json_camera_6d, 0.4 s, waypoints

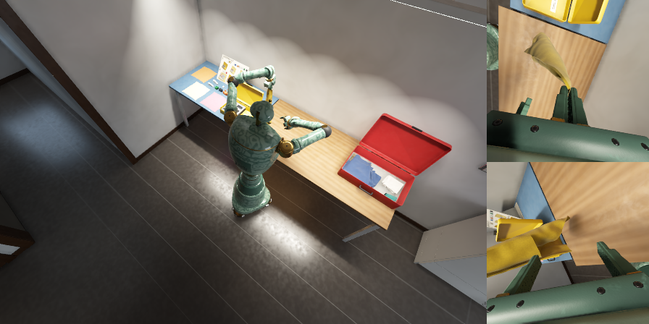R 369 -359 1869, -29 -14 94, 42 87 26, 95. L 236 -638 1745, 21 26 94, 56 -83 10, 3. Base. Camera 1720, 1 -52 -86
{"right": {"position": [0.369, -0.359, 1.869], "rotation": [0.856, -0.479, 0.194, 0.425, 0.866, 0.265], "gripper": 0.095}, "left": {"position": [0.236, -0.638, 1.745], "rotation": [-0.806, -0.503, 0.313, 0.555, -0.825, 0.104], "gripper": 0.003}, "base": [0.000, 0.000, 0.000]}

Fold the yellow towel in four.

{"right": {"position": [0.363, -0.346, 1.884], "rotation": [0.920, -0.250, 0.303, 0.193, 0.960, 0.204], "gripper": 0.091}, "left": {"position": [0.236, -0.638, 1.744], "rotation": [-0.805, -0.505, 0.313, 0.557, -0.824, 0.103], "gripper": 0.001}, "base": [0.000, 0.000, 0.000]}
